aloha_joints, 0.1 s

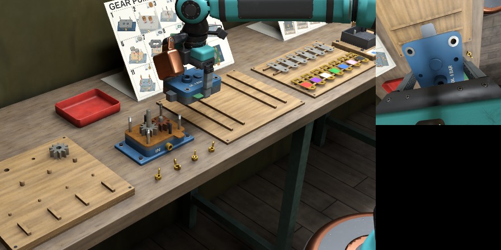R joints 27 1 95 0 83 -57, 604 -278 129, 0 0 -100, -49 87 0, 98. Camera 937 951 795, -22 -82 -53, -97 24 3
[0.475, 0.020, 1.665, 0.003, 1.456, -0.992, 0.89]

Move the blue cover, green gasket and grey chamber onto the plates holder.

[0.532, -0.015, 1.736, 0.001, 1.421, -1.048, 0.80]
